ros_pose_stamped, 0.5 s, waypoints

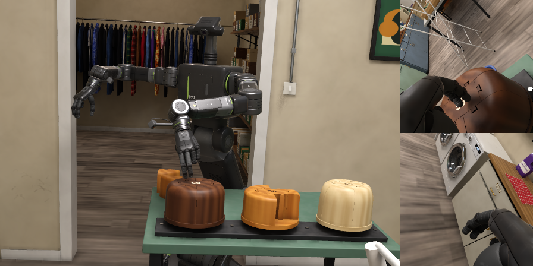R 420 -421 262, 0 0 -100, 100 0 0, 70, tips 15 4 124, 24 89 125, 6 89 125, -10 41 66, -22 39 59. L 604 376 190, -14 16 -98, -69 -72 -2, 67, tips 15 -5 124, 24 -88 126, 6 -88 125, -10 -39 63, -22 -40 58. Base. Camera 1750 1302 623, -78 -60 -20, -61 79 5
right_pose: {position: {x: 0.4204, y: -0.4210, z: 0.2621}, orientation: {x: -0.706, y: -0.708, z: 0.000, w: 0.002}}
right_gripper: {position: 0.0699}
right_thumb: {thumb_x: 0.0154, thumb_y: 0.0043, thumb_z: 0.1239}
right_index: {index_x: 0.0238, index_y: 0.0889, index_z: 0.1254}
right_middle: {middle_x: 0.0064, middle_y: 0.0894, middle_z: 0.1251}
right_ring: {ring_x: -0.0096, ring_y: 0.0405, ring_z: 0.0655}
right_little: {little_x: -0.0216, little_y: 0.0391, little_z: 0.0591}
left_pose: {position: {x: 0.6044, y: 0.3759, z: 0.1902}, orientation: {x: -0.923, y: 0.371, z: 0.094, w: 0.047}}
left_gripper: {position: 0.0673}
left_thumb: {thumb_x: 0.0151, thumb_y: -0.0053, thumb_z: 0.1241}
left_index: {index_x: 0.0242, index_y: -0.0877, index_z: 0.1255}
left_middle: {middle_x: 0.0061, middle_y: -0.0875, middle_z: 0.1252}
left_ring: {ring_x: -0.0098, ring_y: -0.0392, ring_z: 0.0633}
left_little: {little_x: -0.0219, little_y: -0.0401, little_z: 0.0577}
base: {forward: 0.0000, left: 0.0000, turn_left: 0.000}

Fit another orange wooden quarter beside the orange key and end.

right_pose: {position: {x: 0.4202, y: -0.4210, z: 0.2622}, orientation: {x: -0.706, y: -0.708, z: 0.000, w: 0.002}}
right_gripper: {position: 0.0702}
right_thumb: {thumb_x: 0.0154, thumb_y: 0.0041, thumb_z: 0.1239}
right_index: {index_x: 0.0238, index_y: 0.0890, index_z: 0.1254}
right_middle: {middle_x: 0.0061, middle_y: 0.0899, middle_z: 0.1251}
right_ring: {ring_x: -0.0096, ring_y: 0.0406, ring_z: 0.0649}
right_little: {little_x: -0.0212, little_y: 0.0392, little_z: 0.0582}
left_pose: {position: {x: 0.5871, y: 0.3554, z: 0.2034}, orientation: {x: -0.837, y: 0.539, z: 0.073, w: 0.056}}
left_gripper: {position: 0.0692}
left_thumb: {thumb_x: 0.0149, thumb_y: -0.0049, thumb_z: 0.1246}
left_index: {index_x: 0.0232, index_y: -0.0887, index_z: 0.1255}
left_middle: {middle_x: 0.0063, middle_y: -0.0886, middle_z: 0.1252}
left_ring: {ring_x: -0.0098, ring_y: -0.0402, ring_z: 0.0661}
left_little: {little_x: -0.0209, little_y: -0.0391, little_z: 0.0597}
base: {forward: 0.0001, left: 0.0001, turn_left: 0.000}
